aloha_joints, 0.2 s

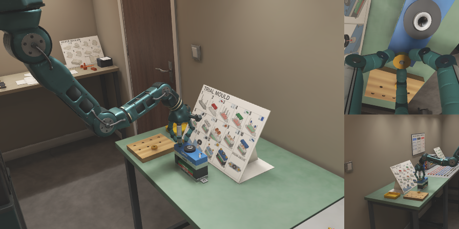R joints -10 24 82 -10 -68 -165, 575 71 117, -1 0 -100, -100 8 1, 28, tips 0 -21 152, 19 11 153, -20 12 152. Torso joints 831. Base. Camera 17 -977 746, 41 82 -39, 88 -47 -7
[-0.176, 0.420, 1.438, -0.171, -1.187, -2.878, 0.19, 0.000, -0.021, 0.152, 0.019, 0.011, 0.153, -0.020, 0.012, 0.152, 0.831, 0.000, 0.000, 0.000]

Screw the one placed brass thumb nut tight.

[-0.188, 0.425, 1.431, -0.224, -1.200, -2.797, 0.16, 0.000, -0.018, 0.152, 0.018, 0.011, 0.152, -0.019, 0.011, 0.152, 0.831, 0.000, 0.000, 0.000]
